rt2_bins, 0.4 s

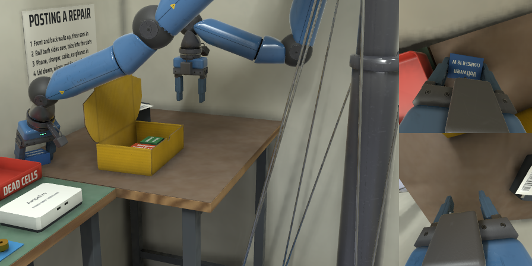R 436 -87 122, 0 0 -100, 99 14 0, 62. L 692 328 18, 43 -19 -88, -39 -92 0, 73. Base. Camera -300 1314 492, 43 -85 -29, -89 -45 0

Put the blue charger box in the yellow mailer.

0 128 128 128 128 128 128 87 110 137 157 131 119 114 65 128 128 128
